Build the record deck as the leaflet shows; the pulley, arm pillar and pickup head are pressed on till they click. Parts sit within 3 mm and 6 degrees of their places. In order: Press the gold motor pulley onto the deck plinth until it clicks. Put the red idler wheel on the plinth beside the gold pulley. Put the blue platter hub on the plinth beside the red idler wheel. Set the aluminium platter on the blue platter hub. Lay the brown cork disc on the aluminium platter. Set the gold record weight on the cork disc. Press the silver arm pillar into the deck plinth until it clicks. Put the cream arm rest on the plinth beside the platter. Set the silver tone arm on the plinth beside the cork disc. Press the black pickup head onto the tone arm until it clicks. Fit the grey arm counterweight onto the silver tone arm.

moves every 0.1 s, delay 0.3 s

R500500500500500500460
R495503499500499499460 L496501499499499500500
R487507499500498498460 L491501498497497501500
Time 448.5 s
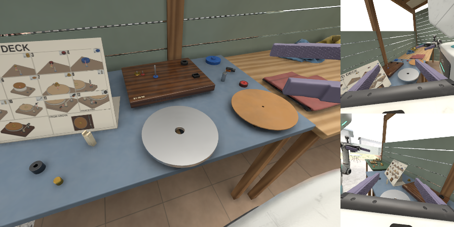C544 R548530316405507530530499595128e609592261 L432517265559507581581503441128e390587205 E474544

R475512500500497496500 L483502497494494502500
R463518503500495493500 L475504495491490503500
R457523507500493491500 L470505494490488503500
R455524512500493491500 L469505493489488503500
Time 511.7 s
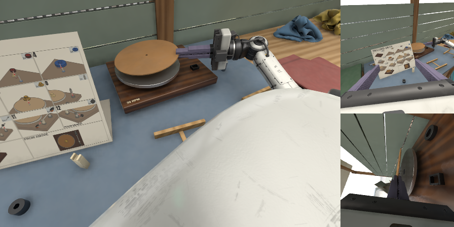C550 R505573383401511507510599499003e593583308 L405518231502535594600497499128e399568154 E455550

R499509500
R499506500
hold
hold
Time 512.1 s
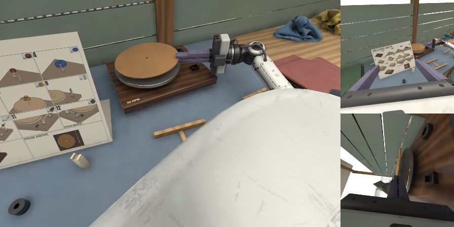C550 R505576383401509507509600500003e592585307 L405518231502535594600497499128e399568154 E455550

R500503500500500498520
hold
hold
hold
hold
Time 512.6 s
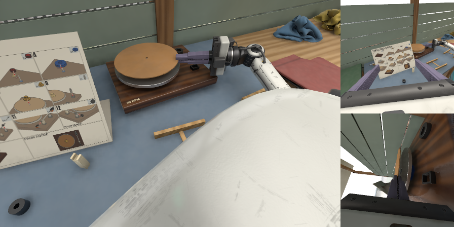C550 R505577383401508507508600500003e592585307 L405518231502535594600497499128e399568154 E455550

hold
hold
hold
hold
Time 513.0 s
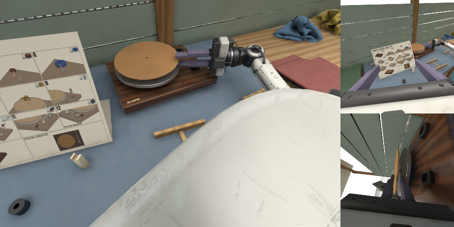C550 R505577383401509507509600499023e592585307 L405518231502535594600497499128e399568154 E455550

hold
R500497500
R500495500
R500494500
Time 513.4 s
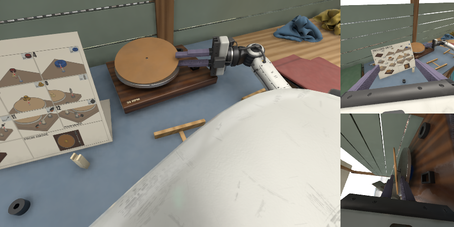C550 R505577383401510507510599500023e592584307 L405518231502535594600497499128e399568154 E455550

R500495500
R500497500
hold
hold
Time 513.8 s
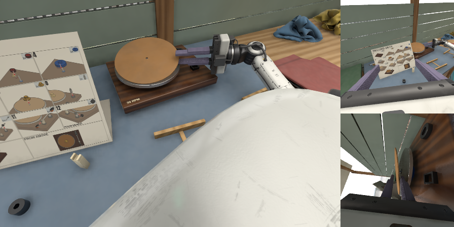C550 R505575383401510507510599500023e593584307 L405518231502535594600497499128e399568154 E455550

R500500500500500500477
hold
hold
hold
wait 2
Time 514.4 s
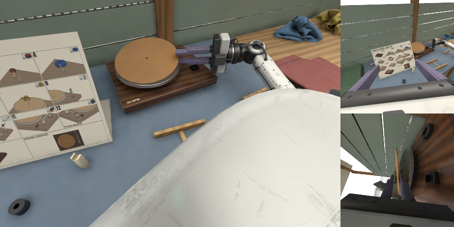C550 R505575383401510507510599500005e593584308 L405518231502535594600497499128e399568154 E455550

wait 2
R500500501
hold
R501501501
R501502500
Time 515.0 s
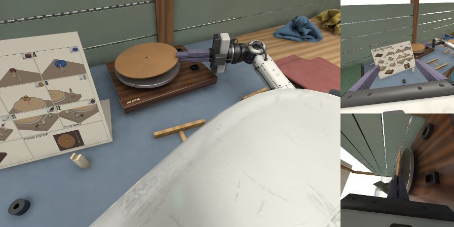C550 R505575383401510507510600500003e593584308 L405518231502535594600497499128e399568154 E455550

R500503500
R500504500
R500505500
R500506499
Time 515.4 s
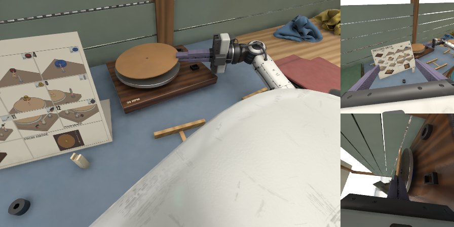C550 R505576383401510507510599500003e593584308 L405518231502535594600497499128e399568154 E455550

R500505499
R500504500
hold
R500501500
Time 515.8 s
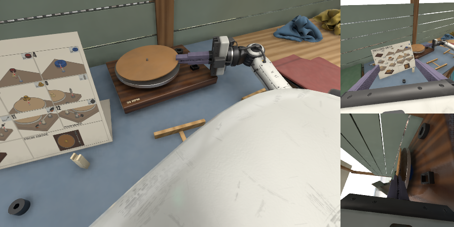C550 R505578383401510507510599500003e592585307 L405518231502535594600497499128e399568154 E455550

hold
hold
R500500500500500499516
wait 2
R500501500
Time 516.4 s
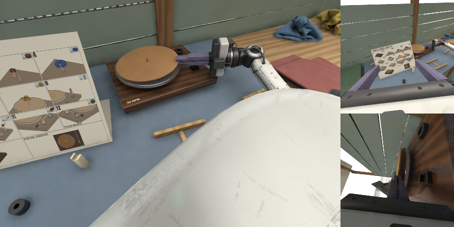C550 R505579383401510507510600500003e592585307 L405518231502535594600497499128e399568154 E455550

hold
hold
hold
hold
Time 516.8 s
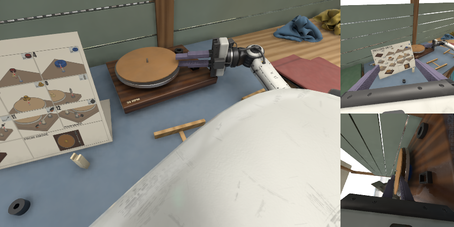C550 R505579383401510507510599500019e592585307 L405518231502535594600497499128e399568154 E455550

R509499499
R518497499
R523487499
R520477499501499500540
R499472502506497498540
R476474507511495495540e494486526
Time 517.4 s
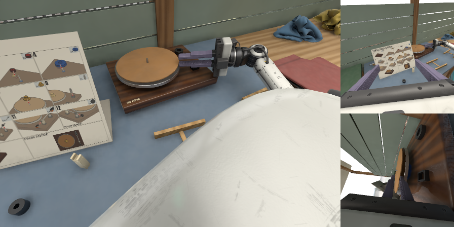C550 R511577383401510507510599499019e595583306 L405518231502535594600497499128e399568154 E455550

R463484510514494493540
R461493511515494493529
R461498511515494494500
R461501511516493493500
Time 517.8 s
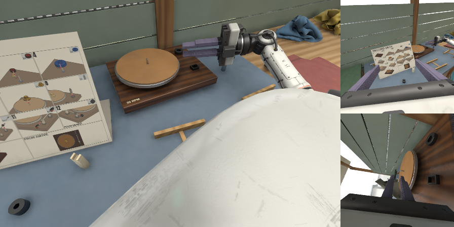C550 R507566385401515503515598511043e593577315 L405518231502535594600497499128e399568154 E455550

R461503510516494493500
R461504509516494493500
R461504506516494493500
R461503505515494493500
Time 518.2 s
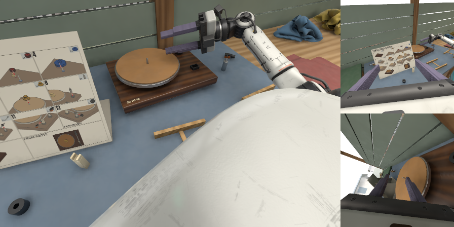C550 R490565389403525497523590536061e585569327 L405518231502535594600497499128e399568154 E455550

R461503503515494493500
R461503501516494494500
R461503498516493494500
R462503497515494493500
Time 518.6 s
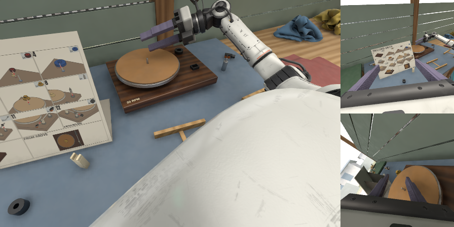C550 R473567392407536495527577558061e573566336 L405518231502535594600497499128e399568154 E455550

R462503495515494493500
R462503493516494493500
R463503491516494493500
R463502490515494494500
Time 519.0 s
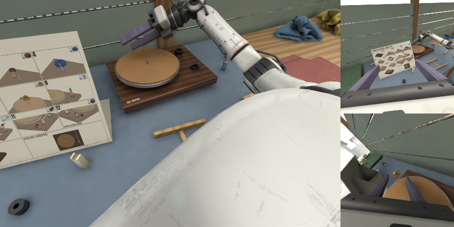C550 R456568391412547496527558577061e559564341 L405518231502535594600497499128e399568154 E455550

R463503488515493494500e468496503
R463505487515493493500
R463509486515494493500
R463514487515494494500
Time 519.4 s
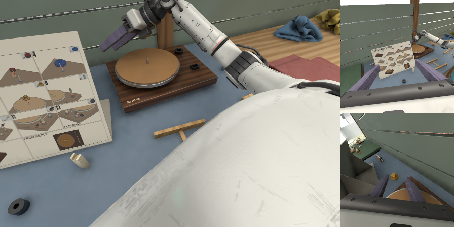C550 R439569387417556499523535591061e546562343 L405518231502535594600497499128e399568154 E455550

R466524488514494494500
R471533490512495495500
R481535493508497497500
R490532496504499498500
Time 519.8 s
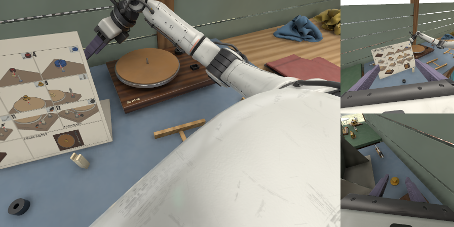C550 R423575381423564505516511598061e533560343 L405518231502535594600497499128e399568154 E455550

R496525499
R499516500
R500507500
hold
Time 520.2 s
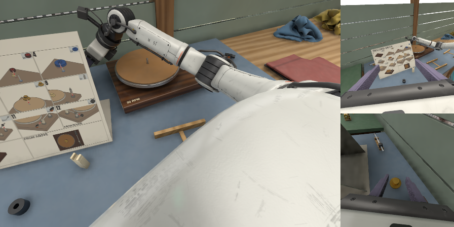C550 R415589378427567509512500599061e530565340 L405518231502535594600497499128e399568154 E455550

hold
hold
R501500500
R499502500
R495506500501499501500
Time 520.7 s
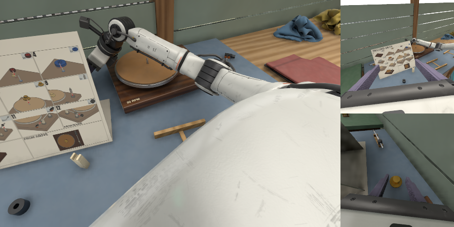C550 R415592378426567509512500599061e530565340 L405518231502535594600497499128e399568154 E455550

R493510499501499502500
R492514500
R493513500
R496510500
R498506500
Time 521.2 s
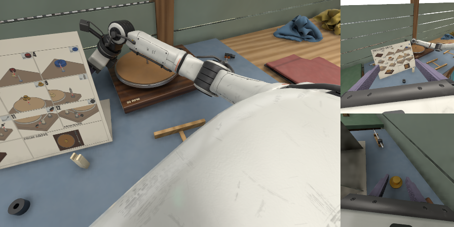C550 R413595378425566509512500599061e529567339 L405518231502535594600497499128e399568154 E455550

hold
hold
R500499500500500500460
R500499500500500500460
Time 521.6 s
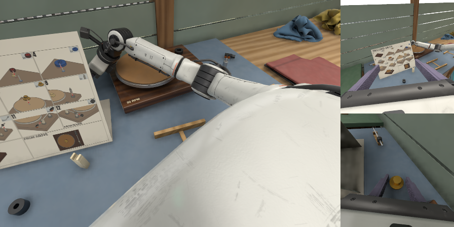C550 R411599378425566509512500599061e527568338 L405518231502535594600497499128e399568154 E455550

R500500500500500501460
hold
R501500500500500500460
hold
hold
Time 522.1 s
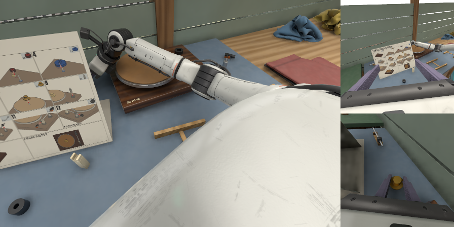C550 R411599378425565509512500599030e528568338 L405518231502535594600497499128e399568154 E455550

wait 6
R500499501
hold
hold
hold
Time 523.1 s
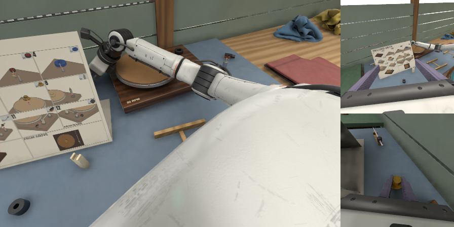C550 R412599378425566509512500599030e528568338 L405518231502535594600497499128e399568154 E455550

R500490499
R502479500
R508467501
R516459501500501500500
R527459503500502500500
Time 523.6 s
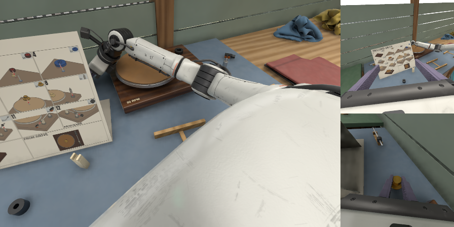C550 R412596378425566509512500599030e528566339 L405518231502535594600497499128e399568154 E455550

R537464504500502500500e528493508
R544471506500502501500
R547477506500502501500
R549482506499502500500
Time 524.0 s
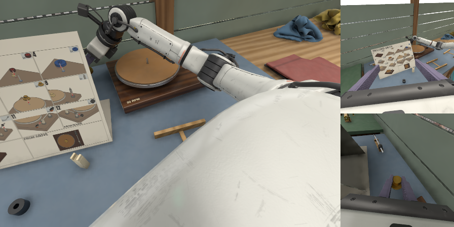C550 R421580379425566511514499599030e537562343 L405518231502535594600497499128e399568154 E455550

R550485506499502500500
R551488506500503500500
R552489506500503500500
R551489506500502500500
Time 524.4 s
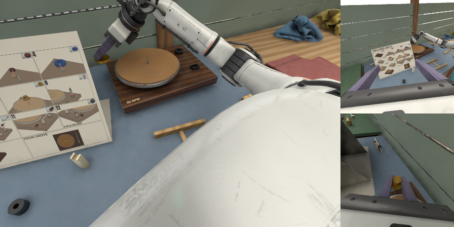C550 R441570382425565513517500599030e555559344 L405518231502535594600497499128e399568154 E455550

R549490506500502500500
R543493505500502499500
R534496504500502500500
R521503503
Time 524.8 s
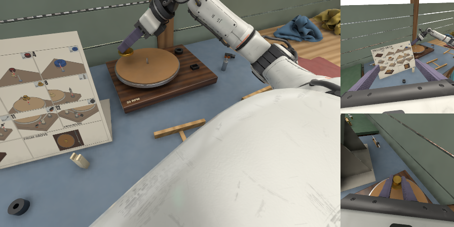C550 R464565384426565516521499598030e575554340 L405518231502535594600497499128e399568154 E455550

R510507501
R503505501
hold
hold
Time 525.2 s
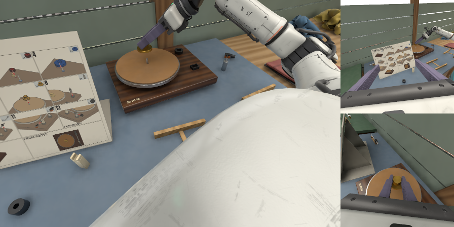C550 R476565386426565518523499597030e585550336 L405518231502535594600497499128e399568154 E455550

hold
hold
R500505499499500500500
R500510499
R499512499
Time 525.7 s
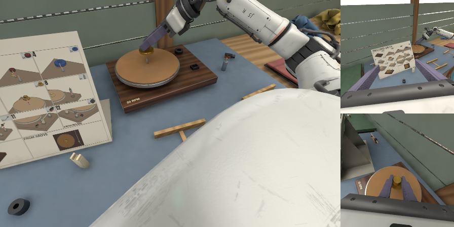C550 R476566386426565518523499597030e585550336 L405518231502535594600497499128e399568154 E455550

R499510499
R500509499499500500500
R500506500
R500505500
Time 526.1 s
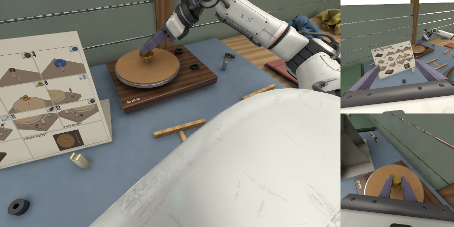C550 R476571386426565517523500597030e586551335 L405518231502535594600497499128e399568154 E455550

R500506500
R501507500
R501508500
R500509499
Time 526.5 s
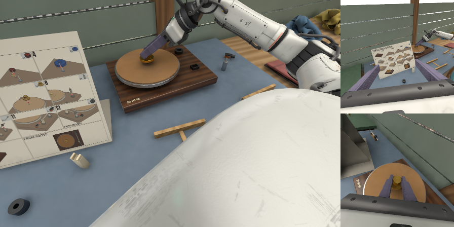C550 R476574386426566517523501597030e586551335 L405518231502535594600497499128e399568154 E455550

R500508499
R500504500
hold
hold
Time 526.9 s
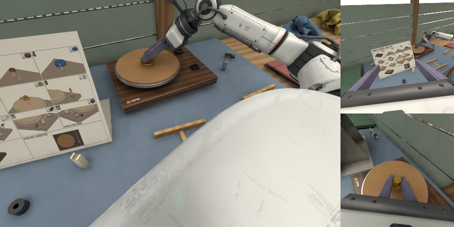C550 R476578386426565517524501597030e587552334 L405518231502535594600497499128e399568154 E455550

R500500500500500500500
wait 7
R500500500500500500515
hold
hold
hold
hold
hold
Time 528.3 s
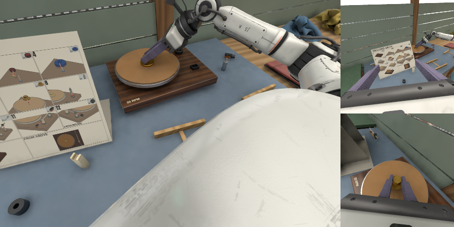C550 R476578386426565517523500597036e587552334 L405518231502535594600497499128e399568154 E455550

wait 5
R500501500
hold
hold
R500499500
R502493499
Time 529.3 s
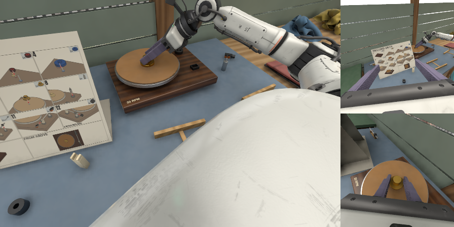C550 R476578386426565517523501597045e587552334 L405518231502535594600497499128e399568154 E455550

R507487499500501500506
R518488502500503500500
R529493505500505500500
R532496505500505501500
R530498504500505501500e520420480
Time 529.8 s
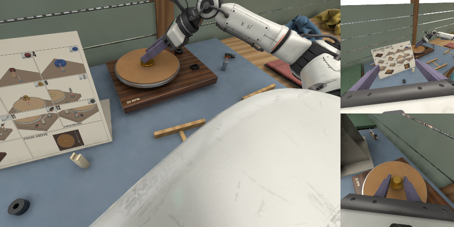C550 R478575385426565518525501597045e591547333 L405518231502535594600497499128e399568154 E455550

R531500507501507501500
R535501509501508501500
R543503510501509501500
R549505511501509501500
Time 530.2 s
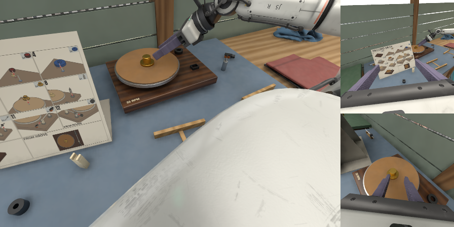C550 R492573388428565525533501595051e600518324 L405518231502535594600497499128e399568154 E455550

R552505511501510501500
R552506510500510501500
R551506510500510501500
R551505511501510501500
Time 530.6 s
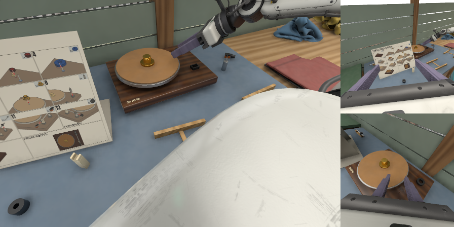C550 R511574392430562536545500589051e607510313 L405518231502535594600497499128e399568154 E455550

R552505510501510501500
R551505510501510501500
R550505510501510501500
R547505510500510501500
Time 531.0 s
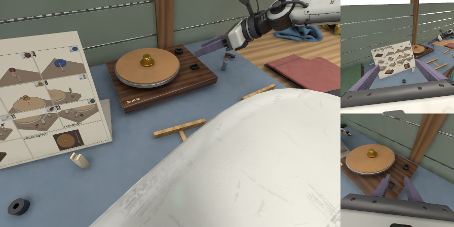C550 R534576397435560547558500581051e614511302 L405518231502535594600497499128e399568154 E455550

R540505508500508500500
R529506506500506500500
R517508505500504500500
R508507504
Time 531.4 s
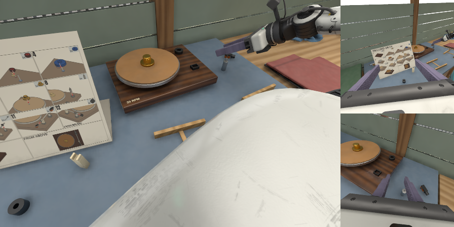C550 R555578401442558557570500572051e617514295 L405518231502535594600497499128e399568154 E455550

R502504501
R500501500
hold
hold
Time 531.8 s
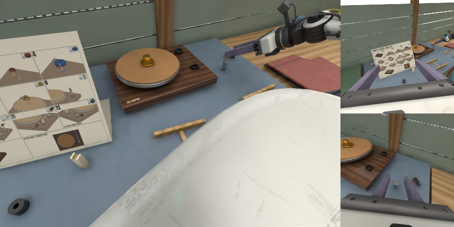C550 R562581403444558559573500568051e618516295 L405518231502535594600497499128e399568154 E455550

R499506501501501500500
R497512503
R495518504
R495523505
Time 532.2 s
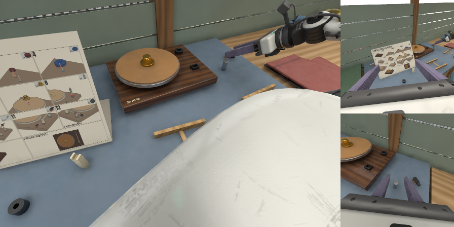C550 R562582403445558560573500568051e618516295 L405518231502535594600497499128e399568154 E455550

R497523505
R497520504
R497515502
R499510502
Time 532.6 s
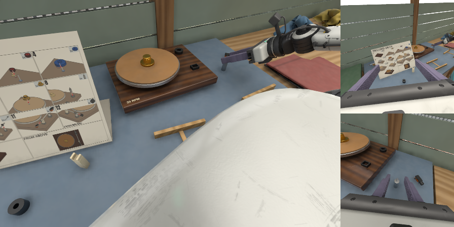C550 R560591405445557560573500568051e618522299 L405518231502535594600497499128e399568154 E455550

R500505501500500500500
hold
hold
R500500499500500500460
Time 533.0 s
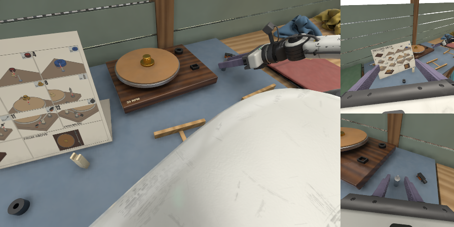C550 R559596406445557560574500568051e617525301 L405518231502535594600497499128e399568154 E455550

R500500500500500500460
R500500500500500500460
hold
R500500500500500500469
R500500500
hold
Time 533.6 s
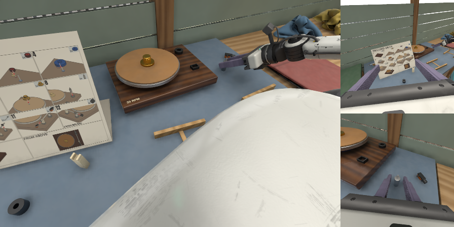C550 R559596406445557560573500568021e617525301 L405518231502535594600497499128e399568154 E455550

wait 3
R499493500
R497484501500499500500
R490475504500498500500
R480470507500496500500
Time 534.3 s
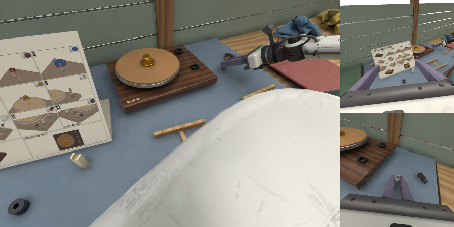C550 R559596406445557560573500568019e617524301 L405518231502535594600497499128e399568154 E455550

R468473511500493500500
R460479515500491500500
R456485516501490500500
R455489516501490501500
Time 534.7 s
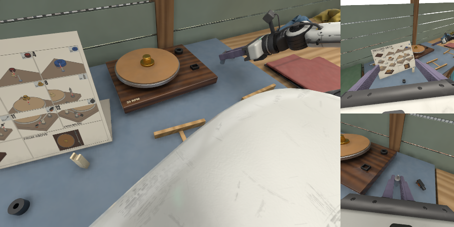C550 R553585408442558557570500571019e615518305 L405518231502535594600497499128e399568154 E455550

R454491516501490501500
R454493516500490500500
R456495516500491500500
R459496515501491500500
